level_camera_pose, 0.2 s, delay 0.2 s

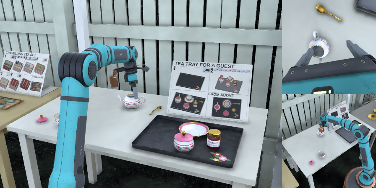R -54 613 1590, 13 99 2, 7 1 -100, 110. Camera 720, -1 36 93, 100 4 0
R487653648513599502507501400110

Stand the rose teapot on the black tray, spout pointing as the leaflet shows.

R479654660500600500528500404110
